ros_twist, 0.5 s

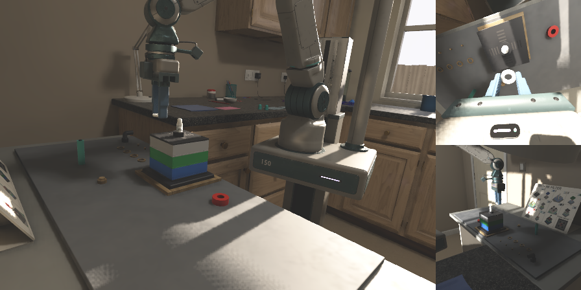R 493 -222 191, 1 0 -100, 43 90 0, 32. Camera 965 258 295, -81 -53 -26, -56 83 7

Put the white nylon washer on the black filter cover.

twist: {linear: {x: -0.084, y: 0.035, z: -0.002}, angular: {x: 0.00, y: 0.00, z: 0.30}}
gripper: {position: 0.027}
